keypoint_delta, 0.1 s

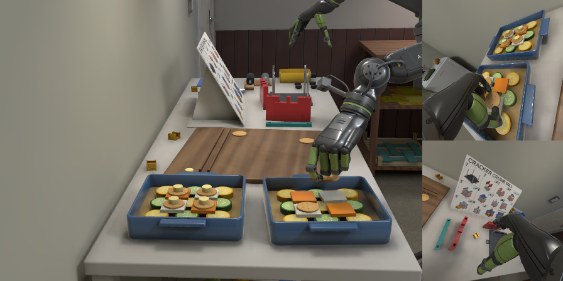R 303 250 1715, 0 100 0, -89 0 47, 96, tips 15 -12 123, 21 106 124, 4 106 125, -13 107 122, -28 104 102. L 224 421 1015, -1 100 1, 75 0 66, 23, tips 17 -20 107, 17 -72 108, 6 -45 62, -10 -43 56, -22 -42 51. Base. Camera 1367, -1 31 95, 100 2 0

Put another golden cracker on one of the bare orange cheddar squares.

R500500500500500500500500500t500500500 L506504456487500488512500507t500493498i501507498m500501501r500501500l501500501
